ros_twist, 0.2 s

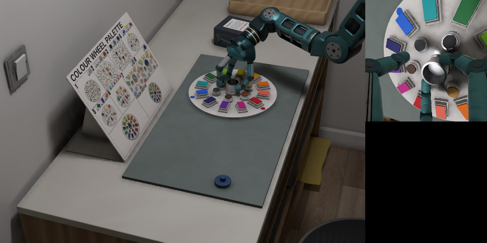R 541 -52 57, 26 31 -92, -58 -71 -40, 54, tips 0 -39 152, 29 16 151, -29 17 151. Base. Camera 104 1583 1121, 28 -76 -58, -94 -33 -3

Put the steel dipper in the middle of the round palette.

twist: {linear: {x: -0.003, y: 0.014, z: 0.035}, angular: {x: 0.00, y: 0.00, z: 0.00}}
gripper: {position: 0.054}
thumb: {thumb_x: 0.000, thumb_y: 0.000, thumb_z: 0.000}
index: {index_x: 0.012, index_y: 0.006, index_z: 0.002}
middle: {middle_x: -0.012, middle_y: 0.006, middle_z: 0.002}
cmd_vel: {linear: {x: 0.000, y: 0.000}, angular: {z: 0.00}}
